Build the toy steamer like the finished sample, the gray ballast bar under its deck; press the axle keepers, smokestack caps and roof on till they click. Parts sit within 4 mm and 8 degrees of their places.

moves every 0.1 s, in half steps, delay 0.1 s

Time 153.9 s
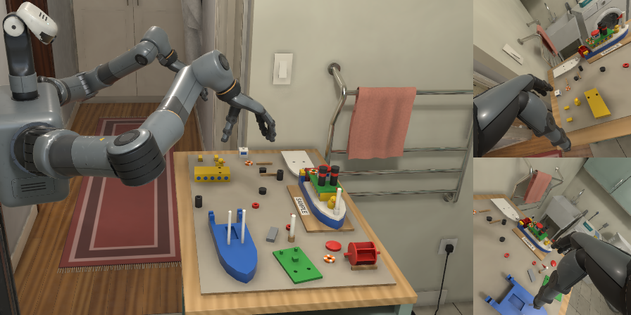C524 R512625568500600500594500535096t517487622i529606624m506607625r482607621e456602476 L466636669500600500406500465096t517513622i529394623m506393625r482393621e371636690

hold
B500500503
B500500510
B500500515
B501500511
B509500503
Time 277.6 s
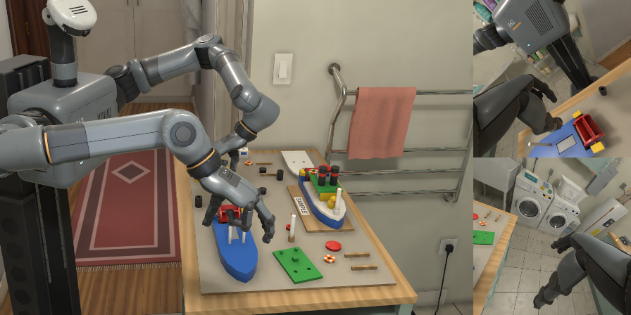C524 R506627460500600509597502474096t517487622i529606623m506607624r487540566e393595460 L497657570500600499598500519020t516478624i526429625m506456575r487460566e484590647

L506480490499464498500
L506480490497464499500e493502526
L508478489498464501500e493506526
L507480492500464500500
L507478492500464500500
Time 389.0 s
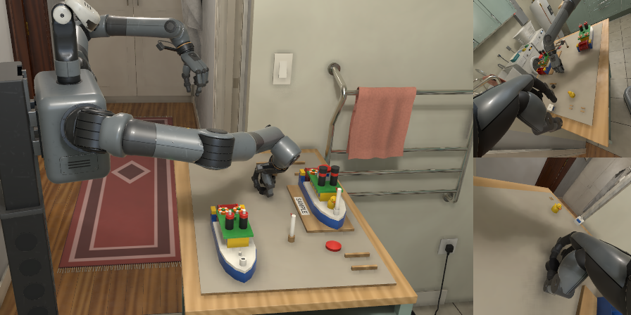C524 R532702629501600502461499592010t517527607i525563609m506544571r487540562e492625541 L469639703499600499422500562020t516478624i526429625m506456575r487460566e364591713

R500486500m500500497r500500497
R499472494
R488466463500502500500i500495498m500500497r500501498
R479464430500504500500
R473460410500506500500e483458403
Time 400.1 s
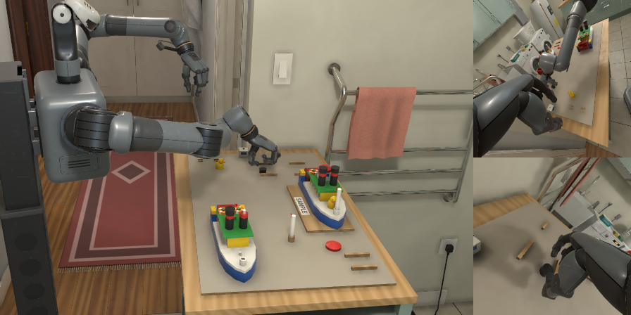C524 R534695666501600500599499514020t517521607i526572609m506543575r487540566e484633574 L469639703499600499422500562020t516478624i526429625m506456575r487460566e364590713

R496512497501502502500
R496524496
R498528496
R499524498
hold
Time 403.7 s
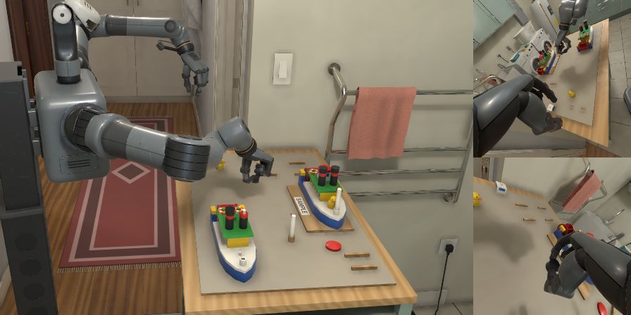C524 R522677602501600501575498566010t516528607i525563609m506544564r486543557e476612500 L469639703499600499422500562020t516478624i526429625m506456575r487460566e364590713

R485466394501472502500
R485466394501472502500
R485466394498472501500
R486466395498470501500
R486468395501470502500
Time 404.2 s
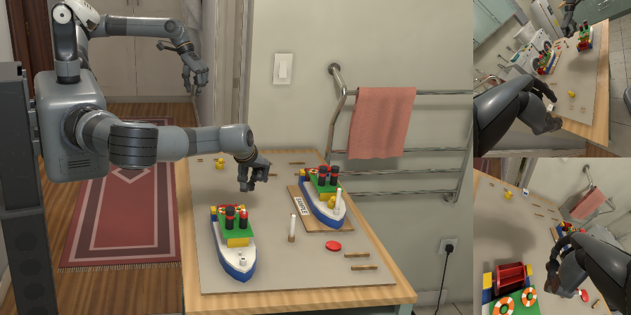C524 R517668572501600500554499584010t516528607i525563609m506544564r486543557e451597483 L469639703499600499422500562020t516478624i526429625m506456575r487460566e364591713

R486474395501472502500
R487488411501476502500
R489508434501480502500
R495516462498486501500
R499510485
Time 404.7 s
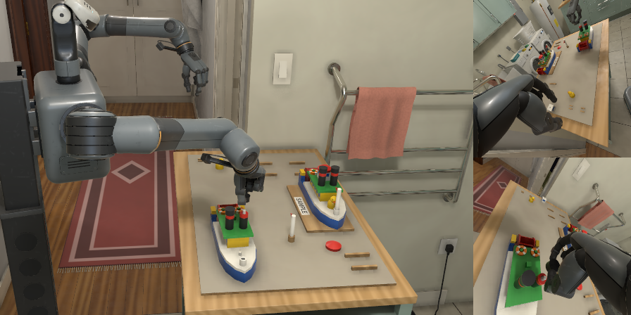C524 R513664548501600502533498595010t516528607i525563609m506544564r486543557e435592479 L469639703499600499422500562020t516478624i526429625m506456575r487460566e364591713

hold
R500500500
hold
R501502497
R501506497502500499500
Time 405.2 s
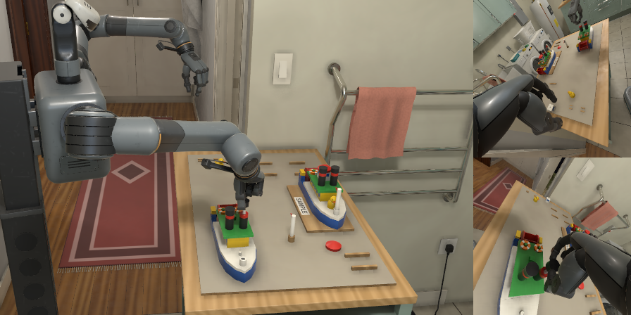C524 R513666546501600501530499595010t516528607i525563609m506544564r486543557e435592479 L469639703499600499422500562020t516478624i526429625m506456575r487460566e364591713

R501508497503500496500
R501508497
R501508497501500497500
R501510497
R499510498
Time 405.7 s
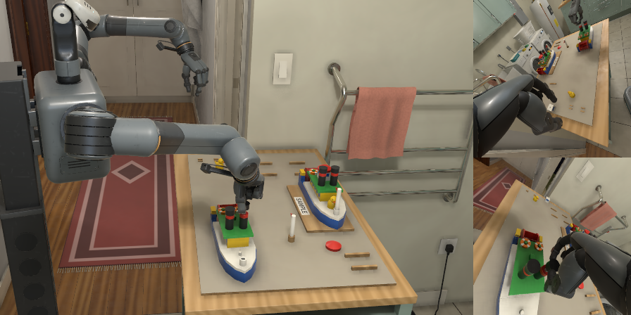C524 R513668545503600502530497595010t516528607i525563609m506544564r486543557e435592479 L469639703499600499422500562020t516478624i526429625m506456575r487460566e364591713

R500510500
R500510500
R500508500
R500506500
hold
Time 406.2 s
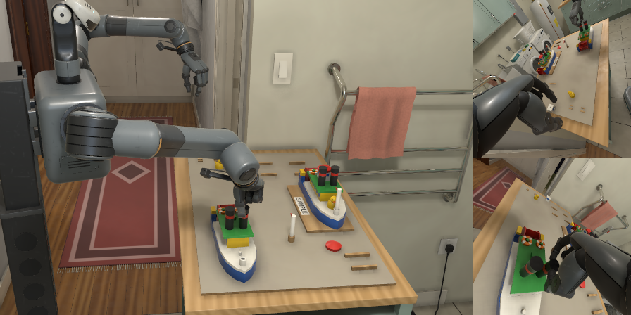C524 R513670545503600502530497595010t516528607i525563609m506544564r486543557e435592479 L469639703499600499422500562020t516478624i526429625m506456575r487460566e364591713

hold
Rt501502499
Rt501501500i500498500
Rt500499500i500501500
Rt500498500
Rt500498500i500502500
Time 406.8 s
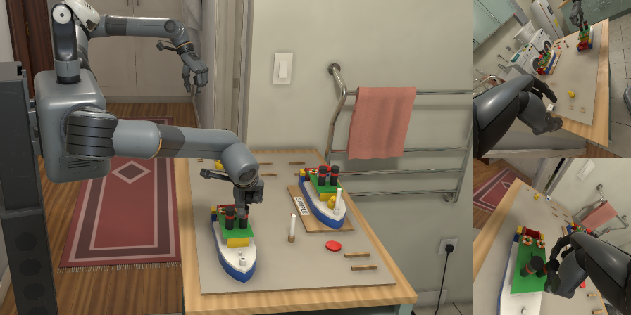C524 R513670545503600502530497595011t517527607i525564609m506544564r486543557e435592479 L469639703499600499422500562020t516478624i526429625m506456575r487460566e364591713

Rt500497500i500503500
Rt500496500i501504500
Rt500497500i500504500m500499503r500499503
Rm500500506r500499505
Rm500500506r500499505
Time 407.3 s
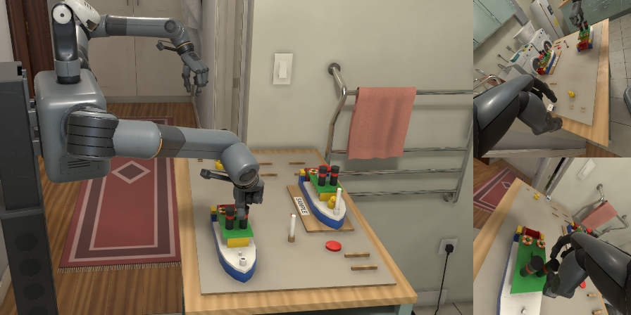C524 R513671545503600502530497595018t517523607i526569609m506544565r486543558e436592479 L469639703499600499422500562020t516478624i526429625m506456575r487460566e364591713

Rt501500500m500500506r500499505
Rm500500505r500499504
Rr500499504
Rm500500502
R500498500
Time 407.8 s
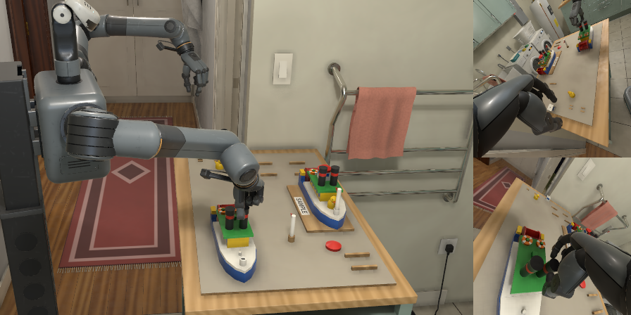C524 R513671545503600502530497595018t517522607i526570609m506544574r487541565e436592479 L469639703499600499422500562020t516478624i526429625m506456575r487460566e364591713

R500484500498500501500
R502470504497500504500
R504474513497500504500
R508484525
R510496529499500503500
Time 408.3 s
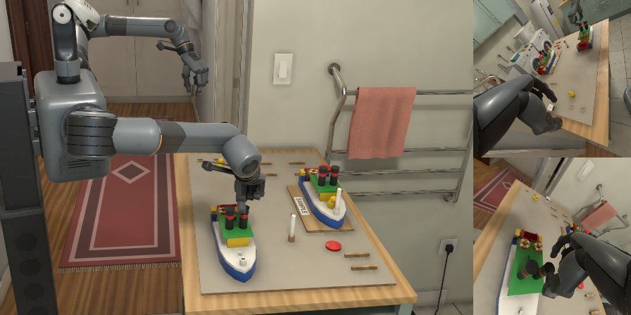C524 R514666546501600501530499595018t517522607i526570609m506544575r487541567e436592479 L469639703499600499422500562020t516478624i526429625m506456575r487460566e364591713

R508506525
R504506513
hold
hold
hold
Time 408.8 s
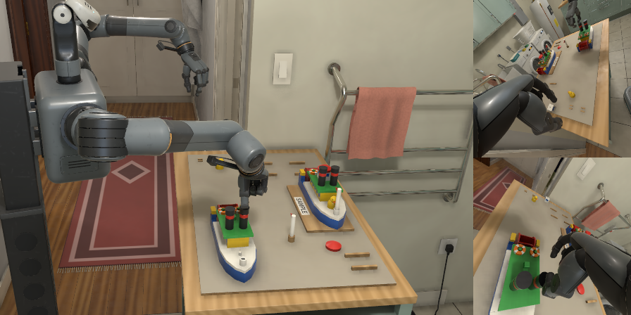C524 R516666551500600500530500595018t517522607i526570609m506544575r487541567e440593480 L469639703499600499422500562020t516478624i526429625m506456575r487460566e364591713

hold
hold
R500504500
R499512498
R499520498
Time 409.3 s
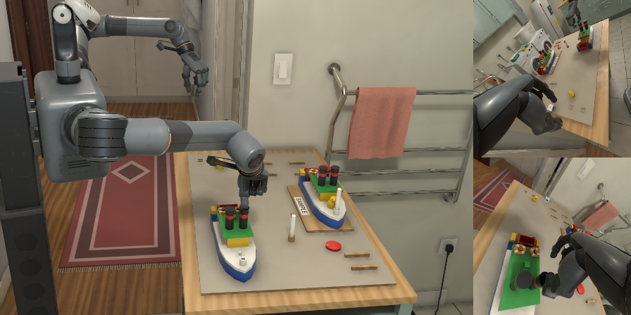C524 R515667551500600500530500595018t517522607i526570609m506544575r487541567e440593480 L469639703499600499422500562020t516478624i526429625m506456575r487460566e364591713

R500522500
R501528502
R501534502
R501536502
R501536502503500501500t499499504
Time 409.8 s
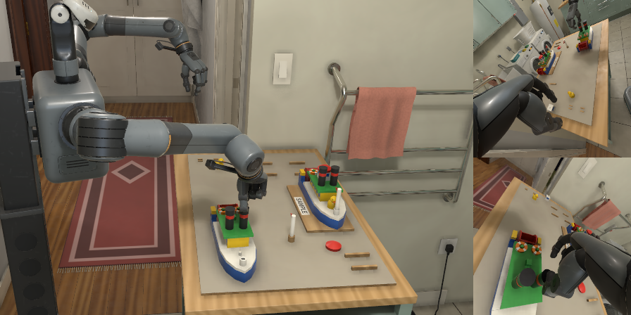C524 R515669551501600499531500595017t518524604i526570609m506544575r487541567e441593480 L468639703500600499422500562020t516478624i526429625m506456575r487460566e364590713

R500532504t499498505
R501520506 L507502501
R503506505t499497506
R503490505t499496506
R501478502t498497505 L507500501
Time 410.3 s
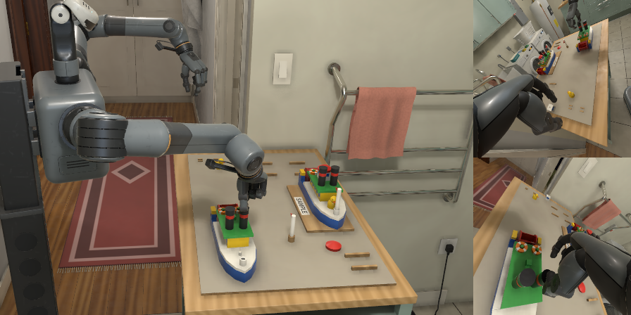C524 R515668551501600499531501595017t518523606i526570609m506544575r487541567e441593480 L468639703500600499422500562020t516478624i526429625m506456575r487460566e364591713

R500480500
R499490498t500501498
Rt501502497
hold
L502502499
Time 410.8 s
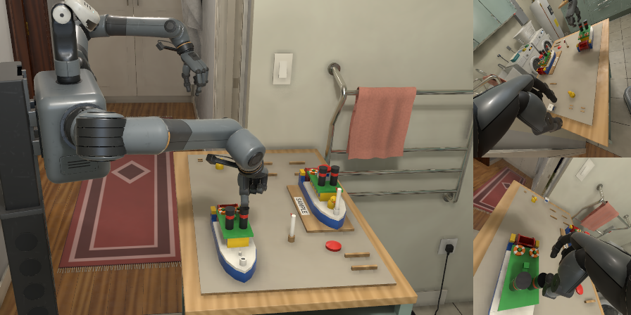C524 R515665551501600501530499595019t517522609i526570609m506544575r487541567e440593480 L469639703499600499421500562020t516478624i526429625m506456575r487460566e364591713

Lt500504501i500495501
Lt500514502i501484502
L497500499t500525500i502474500
Lt501528497i503473497
Lt501521497
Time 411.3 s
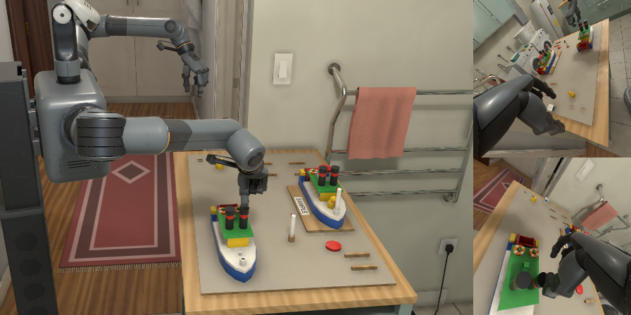C524 R515665551501600501530499595018t517522608i526570609m506544575r487541567e439593480 L469639703499600499422500562042t516492625i527412627m506456575r487460566e364591713

hold
Lt500504499
hold
L500500500t500491502i500506501
R500496500 L513514491500492500500t500485502i499512501
R502492504500498500500 L530532479500482500500t500484498i499515499
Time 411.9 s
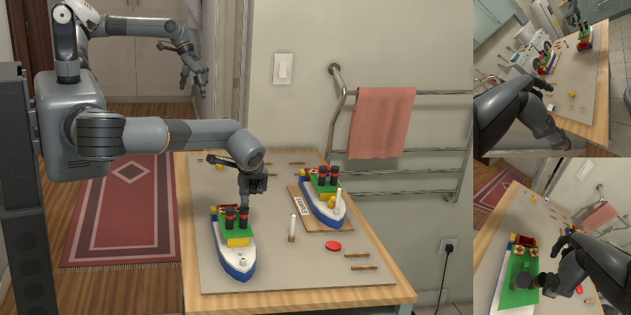C524 R515665551501600501530499595018t517522608i526570609m506544575r487541567e439593480 L469639703499600499422500562068t517511622i529397624m506456575r487460566e364591713

R515484526500490500500 L545548469500474500500t500488493i499512494
R528478551500482500500 L555558462500470500500t500489486i499512487
R534476559500480500500 L561564465502468499500t500489487i499511486
R532478556500482500500 L564566471502466499500t500497499i500501500
R519486533500488500500 L564566475501466497500t500496499i500503500m500500497r500500498
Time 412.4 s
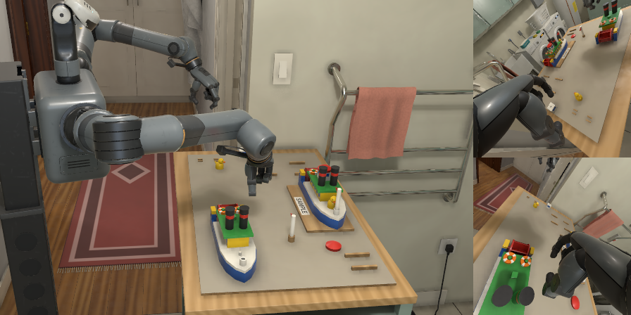C524 R520660560501600501520499598018t517522608i526570609m506544575r487541567e449595483 L481653695499600499409499541032t517487611i527421612m506456575r487460566e373590714

R504496512 L563566478501466497500t500497497i500503496m500500501r500500501e572496500
L563566487501466497500t500500499i500501498m500500501r500501500
L564566499501466497500t500499500i500501500m500500498r500500498
L564568517499466498500t500501498i500499498m500499500r500500501
L565564532499466498500t500502500i500499500m500500501r500500501
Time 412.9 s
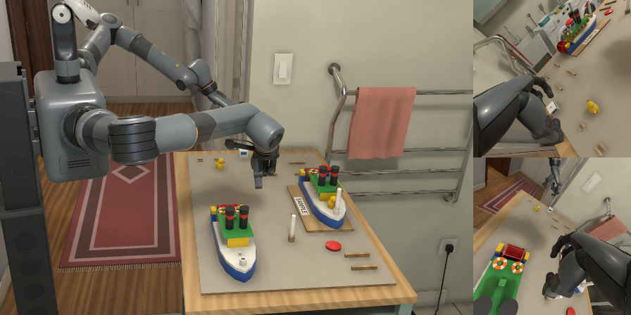C524 R523658564501600501514499599018t517522608i526570609m506544575r487541567e454596485 L498671690499600499401499511029t517484610i527423612m506456574r487460566e393591714

L562562539501466497500t500499500i500501499m500500499r500500499
L557558539501468497500t500497500i500503499m500500497r500500497
L545550531501474497500t500497499m500500497r500500497e548534489
L531538522502480499500m500500497r500500497
L517522512502488499500t500501498i500499499m500500503r500500503
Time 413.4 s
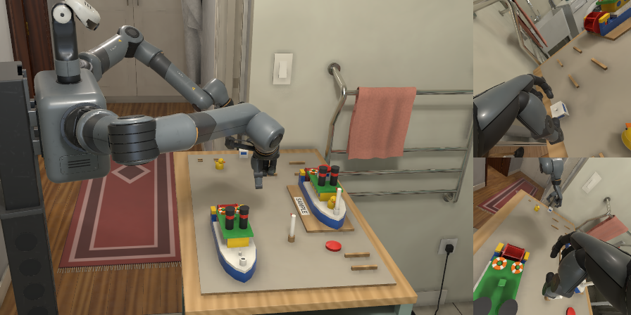C524 R523659564501600501514499599018t517522608i526570609m506544575r487541567e454596485 L514688699499600498402499482026t517482609i527425610m506456572r487460564e410600712

Lm500500504
L499500503t500501499
hold
hold
hold
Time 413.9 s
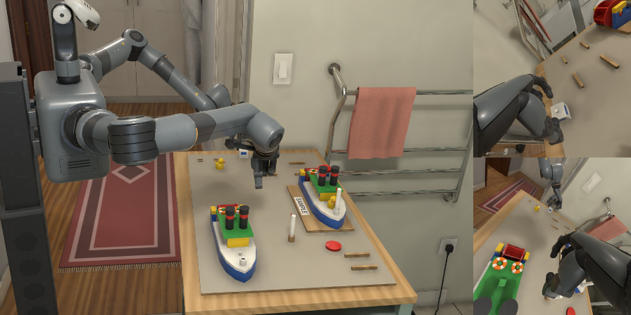C524 R523658564501600501514499599018t517522608i526570609m506544575r487541567e454596485 L516690700500600499403499476027t517483607i527424609m506456575r487460567e412603711

hold
L503500501
hold
hold
hold
L498516501502500499500
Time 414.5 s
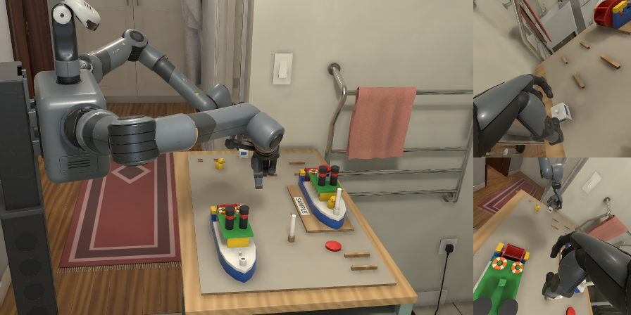C524 R523659564501600501514499599018t517522608i526570609m506544575r487541567e454596485 L517690700500600499403499476027t517483607i527424609m506456575r487460567e413603711

L497534504504502498500
L499540503
L500534500
L500520500
hold
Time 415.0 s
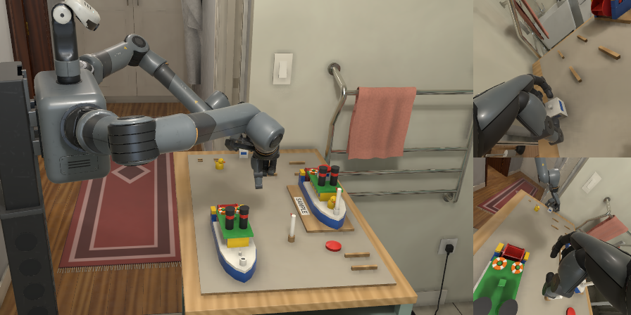C524 R523659565501600501514499599018t517522608i526570609m506544575r487541567e454596485 L517698701500600500403500477027t517483607i527424609m506456575r487460567e414608711

hold
Lt500497500i500502500
Lt500495500i500505500
hold
Lt500497500i500505500
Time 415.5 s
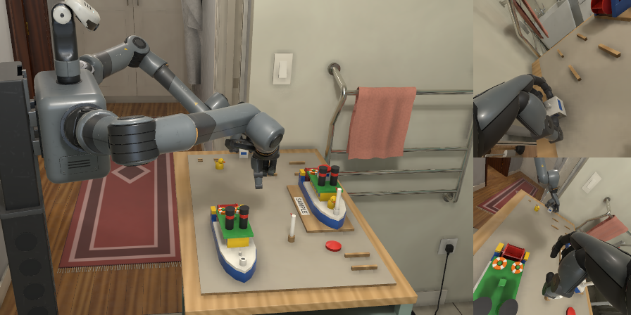C524 R523659564501600501514499599018t517522608i526570609m506544575r487541567e454596485 L517699701500600500403500477022t517480607i526428609m506456575r487460567e414608711

Lt500498500i500505500
Lt500498500i500505500
Lt500501500i500501500
Lt500498499i500503498m500500498r500500498
Lt501494498i500505497m500500497r500500497
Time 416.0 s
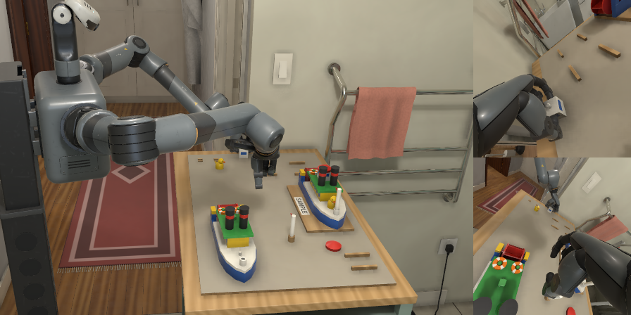C524 R523659564501600501514499599018t517522608i526570609m506544575r487541567e454596485 L517699701500600500403500477019t517479608i526432609m506456575r487460567e414608711

Lm500500497r500500497
Lt501492498i500507498m500500497r500500497
Li499508498m500500497r500500497
Lm500500497r500500497
Lm500500497r500500497
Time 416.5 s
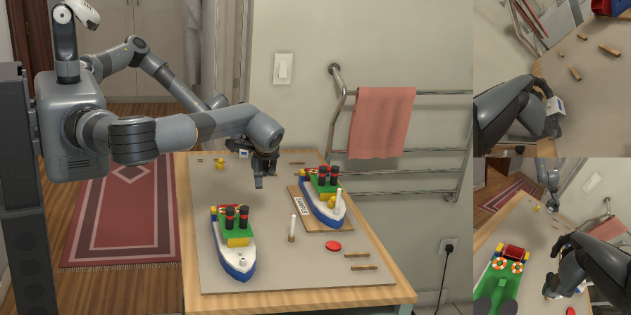C524 R523659564501600501514499599018t517522608i526570609m506544575r487541567e454596485 L517699701500600500403500477017t517477607i526432609m506456570r487460561e414608711

hold
L500498500t501494498m500500497r500499497
L500486500
L496474497500498500500m500500497
L484466481500484500500m500499498r500499499
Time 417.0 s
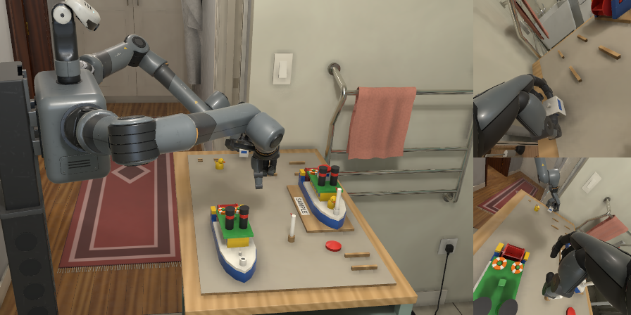C524 R523659564501600501514499599018t517522608i526570609m506544575r487541567e454596485 L517697701501600500403501477016t517476607i526432609m506456565r487459557e414608711

L471464463502470499500
R499498498 L465462457502466499500e486480503
L464462455500466500500e491476500
L463464456500464500500e496480497
L464464455500466500500e502482495
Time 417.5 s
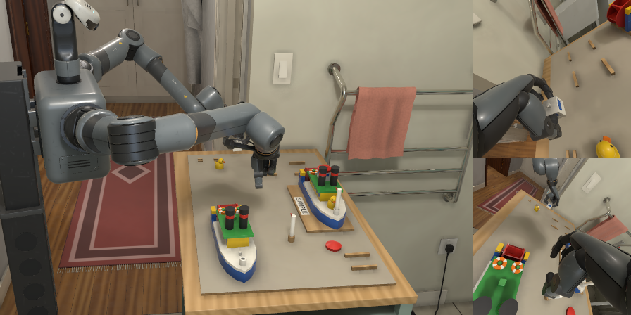C524 R523658564501600501514499599018t517522608i526570609m506544575r487541567e454596485 L508687691501600501413501451017t517476607i526432609m506455564r487458557e409603712

L466468459501468502500
L471472465501472502500
R500500500 L483484479501484502500
hold
hold
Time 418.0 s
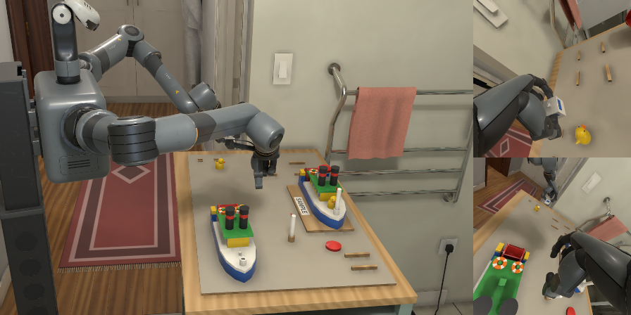C524 R523658564501600501514499599018t517522608i526570609m506544575r487541567e454596485 L501680682501600502427502432017t517476607i526432609m506455564r487458557e410599711

hold
hold
B500500494
B500500485
B500500473
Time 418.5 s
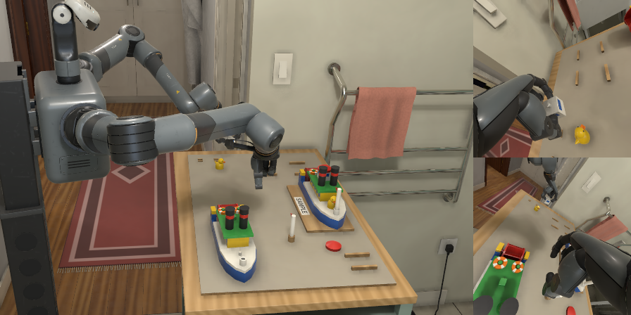C524 R523658563501600501515499599018t517522608i526570609m506544575r487541567e454596484 L502680682501600502426501433017t517476607i526432609m506455564r487458557e411599711

L503500496 B500500462
R500500496 B500500452
B500500445
R498500496 L499498498 B500500438
B500500432
